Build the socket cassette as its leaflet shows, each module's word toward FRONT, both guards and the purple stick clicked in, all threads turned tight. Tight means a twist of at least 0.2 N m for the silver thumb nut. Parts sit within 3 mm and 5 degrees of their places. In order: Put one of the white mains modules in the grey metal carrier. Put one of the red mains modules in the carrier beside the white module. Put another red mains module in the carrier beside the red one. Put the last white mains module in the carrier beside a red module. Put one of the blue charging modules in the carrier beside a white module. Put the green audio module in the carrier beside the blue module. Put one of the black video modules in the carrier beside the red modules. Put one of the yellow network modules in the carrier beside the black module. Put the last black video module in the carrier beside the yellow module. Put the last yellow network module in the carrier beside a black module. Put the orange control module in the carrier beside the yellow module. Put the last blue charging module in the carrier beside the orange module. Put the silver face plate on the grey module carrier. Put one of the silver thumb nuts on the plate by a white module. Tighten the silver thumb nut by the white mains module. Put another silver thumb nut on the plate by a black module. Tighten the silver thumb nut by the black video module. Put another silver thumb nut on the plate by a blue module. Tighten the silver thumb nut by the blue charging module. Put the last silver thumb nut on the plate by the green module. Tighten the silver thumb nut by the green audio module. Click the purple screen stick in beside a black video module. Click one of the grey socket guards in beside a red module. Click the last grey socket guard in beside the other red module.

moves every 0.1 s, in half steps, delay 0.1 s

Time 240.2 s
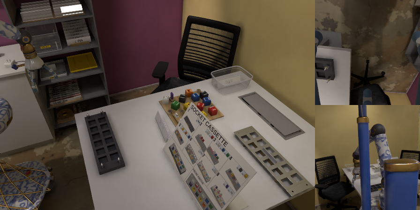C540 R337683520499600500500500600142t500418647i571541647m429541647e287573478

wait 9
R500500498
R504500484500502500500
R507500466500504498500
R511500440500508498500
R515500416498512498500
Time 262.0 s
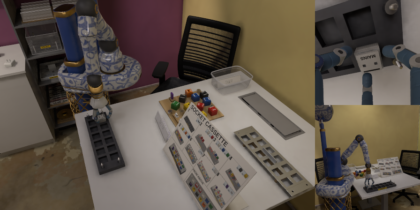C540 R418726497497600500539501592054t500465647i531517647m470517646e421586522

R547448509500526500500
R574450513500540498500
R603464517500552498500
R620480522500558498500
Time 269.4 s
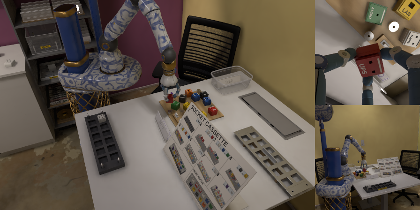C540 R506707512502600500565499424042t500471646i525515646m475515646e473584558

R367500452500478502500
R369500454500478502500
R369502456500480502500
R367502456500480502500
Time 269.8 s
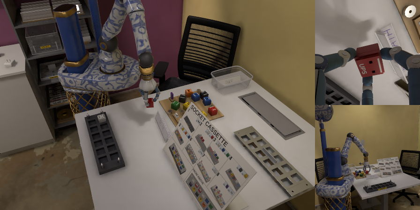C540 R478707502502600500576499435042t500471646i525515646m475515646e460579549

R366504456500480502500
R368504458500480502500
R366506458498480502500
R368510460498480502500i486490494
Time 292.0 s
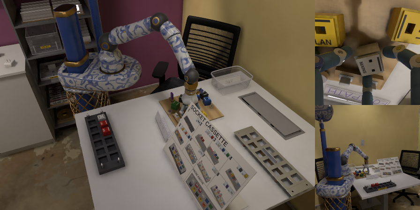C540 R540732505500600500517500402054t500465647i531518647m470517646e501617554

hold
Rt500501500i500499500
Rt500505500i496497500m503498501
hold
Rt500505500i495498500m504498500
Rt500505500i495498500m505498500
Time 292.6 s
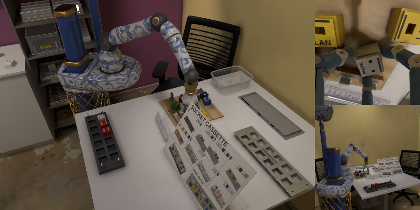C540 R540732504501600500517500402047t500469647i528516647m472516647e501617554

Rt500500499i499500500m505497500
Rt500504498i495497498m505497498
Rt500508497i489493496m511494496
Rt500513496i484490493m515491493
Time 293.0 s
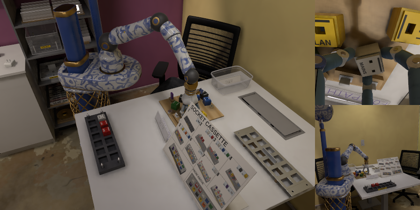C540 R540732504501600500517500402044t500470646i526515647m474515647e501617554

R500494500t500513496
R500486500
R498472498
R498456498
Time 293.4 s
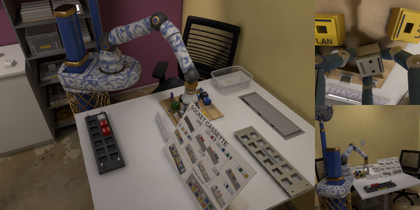C540 R540729504501600500517500402042t500471646i526515646m475514646e500615555

R489440496500496500500e484466513
R476430492500490502500
R454430482500484502500
R433434470500478500500
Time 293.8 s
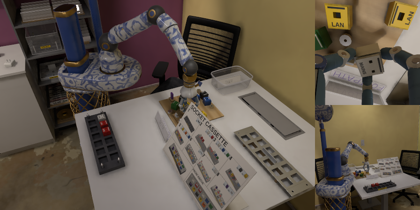C540 R535715503501600500524500403042t500471646i526515646m475514646e494606556

R409448460500474500500
R394468455500472502500
R385482451500470502500i486489494
R380492449500470502500
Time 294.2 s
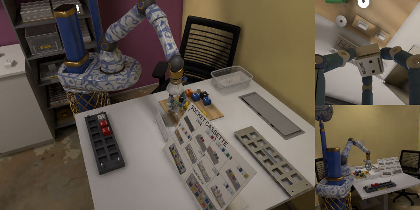C540 R514707493501600500543499410042t500471646i526515646m475514646e483594550

R376498448500470502500
R378500448500470502500
R380500449500470502500
R379500450500470502500
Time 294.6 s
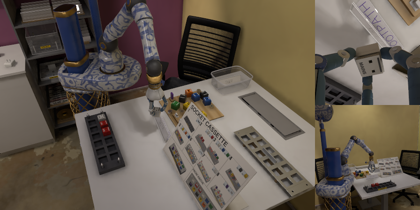C540 R488707482501600500562499422042t500471646i526515646m475514646e471589540

R379502450500470502500e455494454
R378504448500470502500e455500454
R378504448500470502500
R378502448500470502500
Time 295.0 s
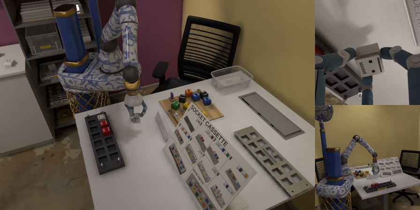C540 R462708472501600501578500438042t500471646i526515646m475514646e459588530

R385508451500472502500
R392518455500472500500
R405532461500474500500
R427544469498478500500
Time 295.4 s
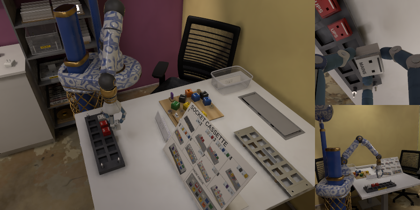C540 R438712462501600502589500455042t500471646i526515646m475514646e448592519

R456552482498484502500
R476556490i486489494m512491495
R491546496498496500500
R500530500
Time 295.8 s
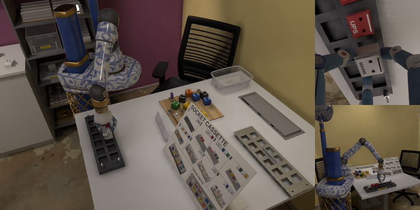C540 R432723459500600501593500462042t500470646i526514646m475514646e444598511

R500514502
R500506500
hold
hold
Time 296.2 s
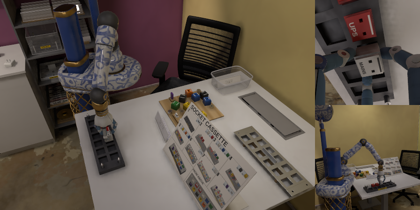C540 R432725459500600501593500463042t500470646i526514646m475514646e444599510

hold
R502502500
R502506498502500502500
R504508497
R502510500502500502500
R500512500
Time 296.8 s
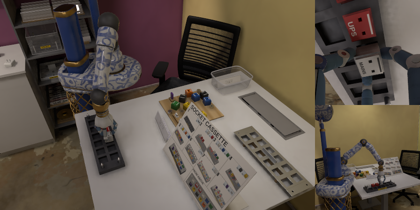C540 R432726459499600502593501463042t500470646i526514646m475514646e445601509

R500510498
R500510500
R500510500
R500512500
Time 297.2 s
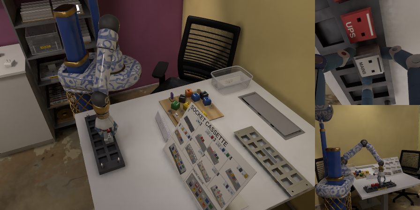C540 R432729459499600503593502463042t500470646i526514646m475514646e445603507

R500512500
R500510500
hold
hold
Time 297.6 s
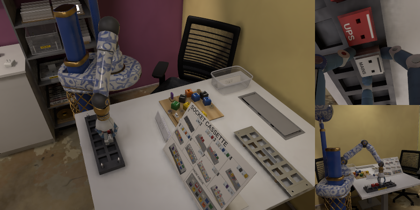C540 R432731459499600502593502463042t500470646i526514646m475514646e445604506

R500500500
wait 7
Rt500511496i488490495m509493496
Rt500505499i495496499m504497499
Rt500499500i501500500m499500500
R500500500t500499500i501501500m499501500
Rt500498500i501501500m499501500
Rt500498500i502501500m498501500
Rt500497500i503501500m497502500
Ri503501500
Ri502501500
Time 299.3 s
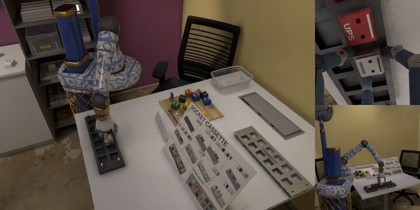C540 R432731459499600502593502463051t500466647i529516647m472516646e445604506

Ri501501500m499501500
Ri500501500m499501500
R500494500
R500486502
R507468505500498500500
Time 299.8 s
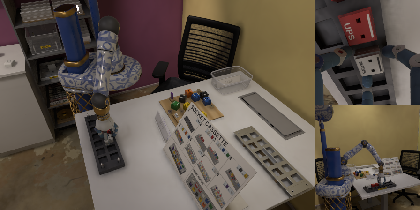C540 R432730459499600502593502463054t500465647i530517647m470517646e445603507

R516452509500494500500
R534446518500486500500
R555448530500480500500
R582460546500474500500
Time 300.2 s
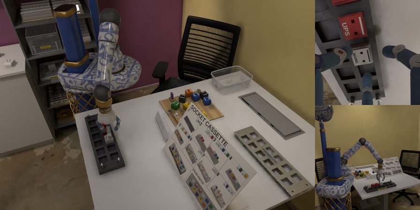C540 R439719463499600502596501471054t500465647i530517647m470517646e447595515

R602474556502470500500
R614486562502468500500
R618492565500466498500
R621494567500466498500
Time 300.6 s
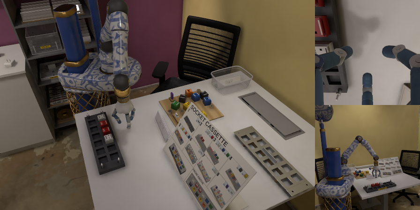C540 R462715475499600501600501494054t500465647i530517647m470517646e456589526

R621494567502466498500
R620496565502466500500
R621496567500466500500
R621498567500466498500
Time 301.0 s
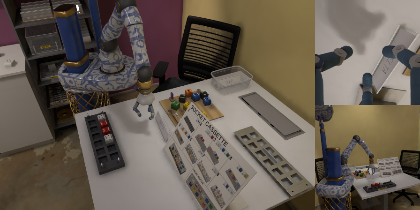C540 R488714489499600501598501520054t500465647i530517647m470517646e466588535

R618498565502468498500e548510538
R621498567502468498500
R621498569500466498500
R618498565500466498500
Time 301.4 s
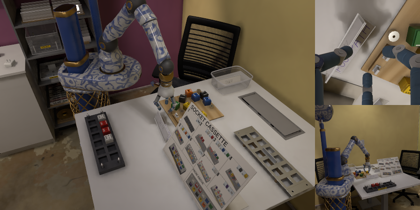C540 R514714504499600501590500543054t500465647i530517647m470517646e476591543

R621498567500466498500
R621498567500466498500
R618496565500466498500
R621496567500466498500
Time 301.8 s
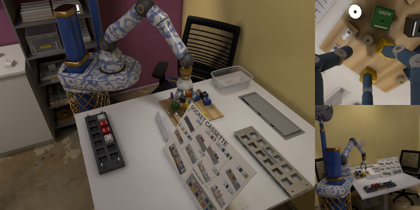C540 R539713518499600501576500564054t500465647i530517647m470517646e486598549

R618498565500468498500
R611504560500470498500
R602508556499472496500
R580516544499476496500
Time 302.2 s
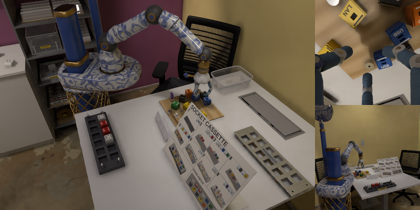C540 R563714531499600500560500580054t500465647i530517647m470517646e497610554

R557522530500484498500
R534524516500490498500
R513520506
R502512502
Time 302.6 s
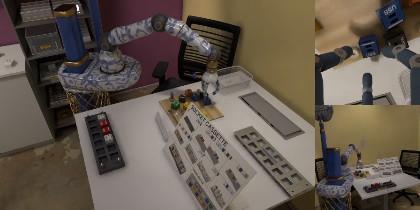C540 R572718535500600500553500585054t500465647i530517647m470517646e502619555

hold
hold
hold
hold
R500502498500496500500
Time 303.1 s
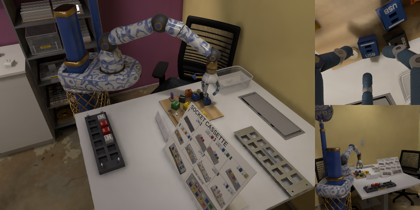C540 R572719535500600500553500585054t500465647i530517647m470517646e502619555

R498506500500492500500
R498510500500490500500
R498516500500486500500
R498522500500486500500
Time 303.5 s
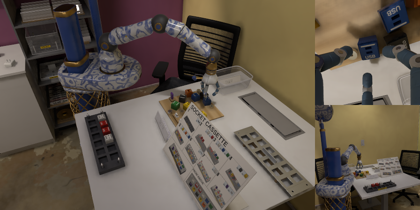C540 R571721535500600500546500589054t500465647i530517647m470517646e502620554

R498526500500488500500
R498528500498492500500
R500530500
R500528502
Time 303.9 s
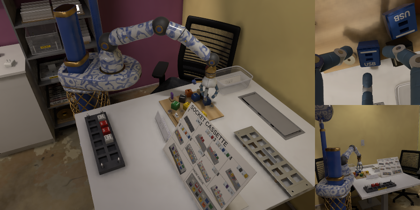C540 R571727535500600499541501591054t500465647i530517647m470517646e503623554

R500522500
R500516500
R500510500
hold
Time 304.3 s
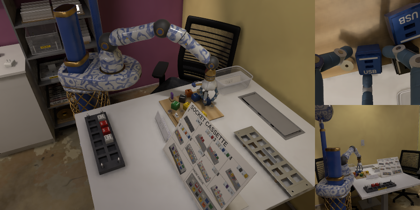C540 R571731535500600499541501591054t500465647i530517647m470517646e504626554

R500502500500502500500
R502500500502516500500
R502500500502528500500
R500500498500520500500
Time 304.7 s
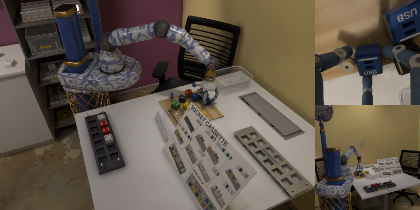C540 R571732535500600500550500586054t500465647i530517647m470517646e504626554

R500500500
hold
hold
Rt500503500i497499500m502499500
Rt500505500i495498500m504498500
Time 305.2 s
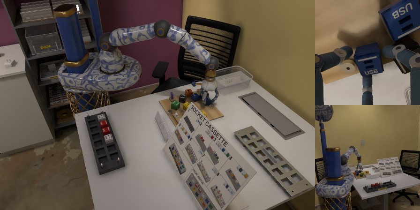C540 R571732535500600500553500585053t500466647i530517647m470517646e504626554

Rt500505500
Rt500505500i496497500m504498500
Rt500501500i500499500m504498500
Rt500503499i497498499m502499500
Rt500507497i491495496m507496497
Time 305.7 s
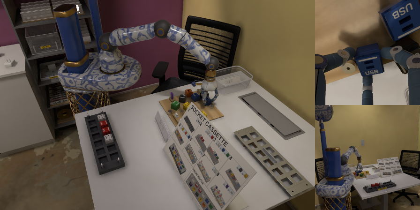C540 R571732535500600500553500585045t500469647i527516647m474516647e504626554

Rt500512496i485491494m512492495
R500498500t500513496i484490494m515491494
R500490500
R500480500
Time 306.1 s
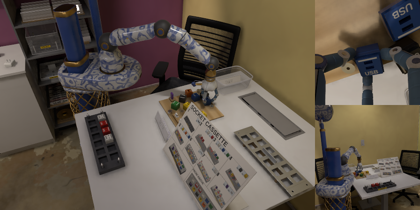C540 R571731535500600500553500585042t500471647i525515646m475515646e504626554

R498466498500502500500t500513495
R495452497500506500500m513492494e490468510
R484440489500514500500
R470434481500524500500
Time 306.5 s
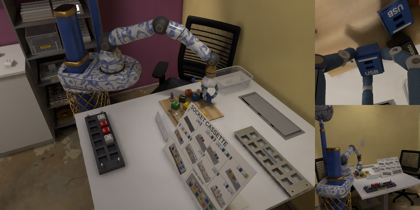C540 R570722534500600500557500582042t500471646i525516646m475515646e502619556

R449438465500540500500
R428450451500552500500
R409466438502560500500
R399480432502564502500
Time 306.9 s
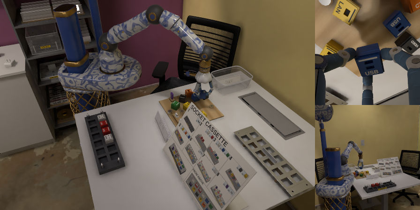C540 R556711525501600500582499557042t500471646i525516646m475515646e493604554

R395486428500566502500
R393486431500566502500t500512496i486489494m513492495
R391486429502566502500
R392488427502566502500
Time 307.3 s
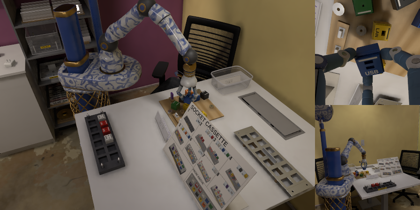C540 R533708510501600500599499511042t500471646i525515646m475515646e483594550

R394492426500566502500
R393494429500566502500
R393496429500566502500e474488481
R392498427500566502500e477494476
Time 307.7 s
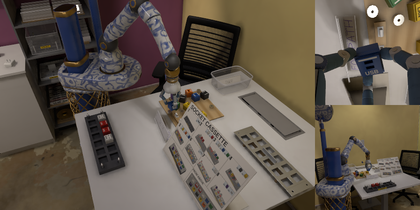C540 R510707494501600500593499463042t500471646i525515646m475515646e476590545

R392500427500566500500e478498470
R393500429500566500500
R393502429500566502500m512491495
R393502429500566502500
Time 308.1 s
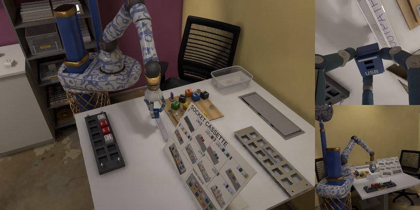C540 R487707479501600500564500423042t500471646i525515646m475515646e471590538

R392502427500566500500
R392504427500566500500
R393504429500566500500
R393506431500566502500
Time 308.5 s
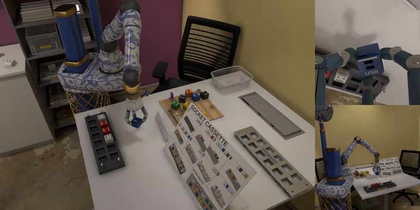C540 R464708463501600501520501402042t500471646i525515646m475515646e466594527

R398512432500564502500
R407522436500560500500
R423538447498552500500
R444550464498540500500
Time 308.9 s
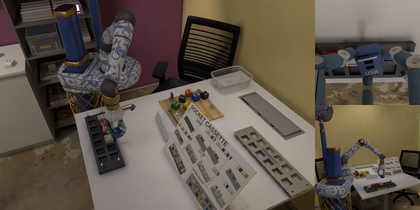C540 R444713450501600501476502403042t500471646i525515646m475515646e461603514

R467554478498526500500
R484552489498514500500
R495538497498506500500
R500522500
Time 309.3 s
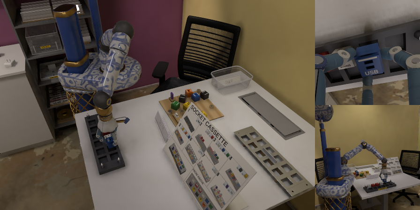C540 R439723447501600501463501407042t500471646i525515646m475515646e460611508

R500510502500500500500
hold
R500500500
Ri486489493m512491495
hold
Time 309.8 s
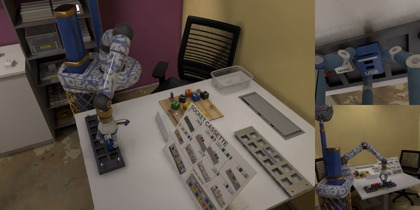C540 R439725447501600501462501407042t500471646i525515646m475515646e460612507

R500502498
R497504496
R497506496i487489494
R500508498
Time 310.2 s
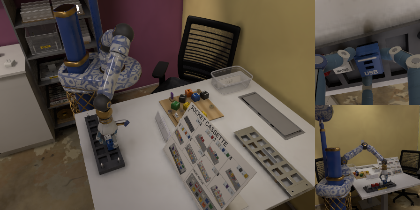C540 R439726447501600501462501407042t500470647i525515646m475514646e460612507

R500510500
R500510500
R500510500
R500510500
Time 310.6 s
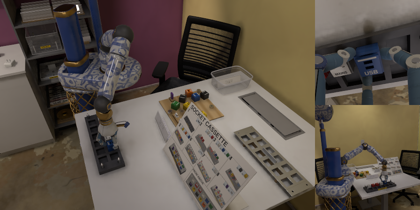C540 R439728447501600501462501407042t500470647i525514646m475514646e460614506

R500510500e503510495
R500510500e503510495
R500510500e501508496
R500510500e499506496
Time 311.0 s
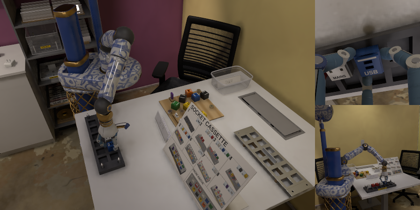C540 R439730447501600501462501407042t500470647i525514646m475514646e460615505

R500506500e500504498
Re500502498
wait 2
Rt500510497i491492497m509493497
Rt500503499i497497499m503498499
Rt500499500i501500500m499500500
Rt500499500i501501500m499501500
Rt500498500i501501500m499501500
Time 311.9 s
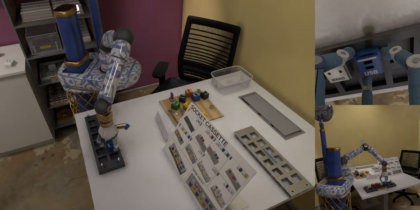C540 R439731446501600501463501407046t500468647i527515646m473515646e460616505

Rt500498500i502501500m498501500
Rt500497500i503501500m497501500
hold
R500500500t500498500i502501500
Rm499501501
R500498500i501501500
R500492500
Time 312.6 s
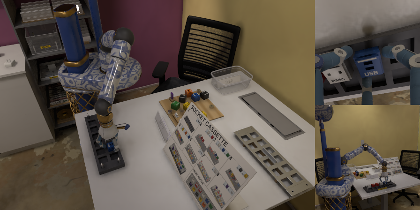C540 R439731447501600501463501407053t500465647i530517647m470517646e460616505

R500482502m500501500
R503466506500498500500
R510454510
R525448524500494500500
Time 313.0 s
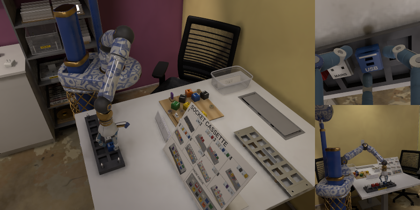C540 R439726447501600501463501407054t500465647i530517647m470518647e461611508

R540450539500490500500
R560460558500488500500
R577474573502486500500
R587486583502484500500e542462569
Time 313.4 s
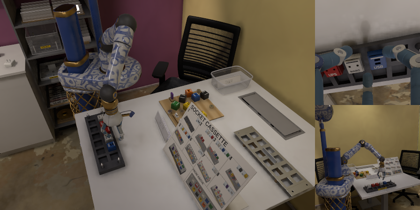C540 R449716457501600500470500405054t500465647i530517647m470518647e466600520

R590494587500484500500
R590496587500484502500
R590496589502484502500
R590496589502484500500
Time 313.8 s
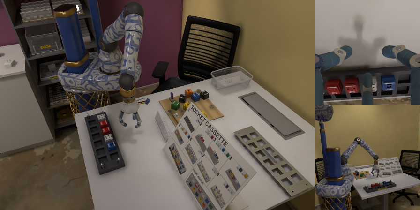C540 R468715475500600500482500402054t500465647i530517647m470518647e474594535

R590496589502484500500
R592496588502484500500
R590496587500484500500
R590496587500484500500
